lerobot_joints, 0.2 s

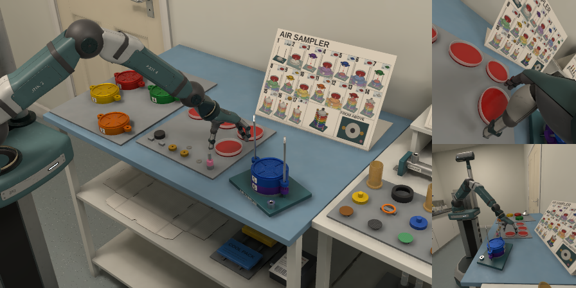R joints -61 52 85 6 0, 370 598 38, 0 0 -100, 48 88 0, 96, tips 15 -11 123, 21 105 124, 4 106 126. Torso joints 670. Base. Camera 1337 -625 1085, -53 64 -56, 79 61 -6
{"j1.pos": -61.3, "j2.pos": 52.4, "j3.pos": 84.6, "j4.pos": 6.2, "j5.pos": 0.1, "grip.pos": 100, "thumb_x.pos": 14.7, "thumb_y.pos": -11.0, "thumb_z.pos": 122.9, "index_x.pos": 21.0, "index_y.pos": 105.1, "index_z.pos": 124.4, "middle_x.pos": 4.0, "middle_y.pos": 105.7, "middle_z.pos": 125.8, "t1.pos": 670.0, "forward.pos": 0.0, "left.pos": 0.0, "turn_left.pos": 0.0}

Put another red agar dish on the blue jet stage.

{"j1.pos": -61.3, "j2.pos": 53.8, "j3.pos": 84.2, "j4.pos": 5.1, "j5.pos": 0.1, "grip.pos": 100, "thumb_x.pos": 14.8, "thumb_y.pos": -11.0, "thumb_z.pos": 122.8, "index_x.pos": 20.9, "index_y.pos": 105.3, "index_z.pos": 124.4, "middle_x.pos": 3.9, "middle_y.pos": 105.4, "middle_z.pos": 125.0, "t1.pos": 670.0, "forward.pos": -0.1, "left.pos": 0.0, "turn_left.pos": 0.0}
